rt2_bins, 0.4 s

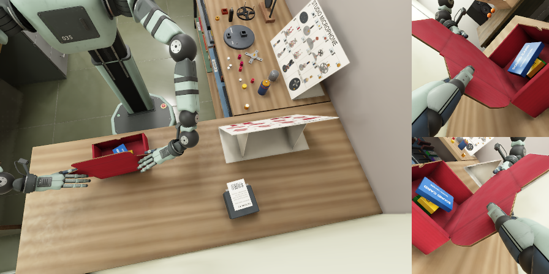R 593 -176 930, 2 20 -98, 13 97 20, 23, tips 46 87 62, 22 119 83, 4 127 88, -15 122 82. L 590 177 931, 4 -21 -98, -14 97 -22, 25, tips 46 -87 63, 23 -121 81, 4 -129 86, -15 -122 82. Base. Camera 845 293 1754, -35 10 -93, 25 97 2

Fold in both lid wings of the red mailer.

0 123 127 127 128 127 104 180 129 129 128 128 128 128 128 128 128 128 128 128 123 129 128 128 129 152 175 128 128 128 128 127 127 128 128 128 128 128 128 128 128 128
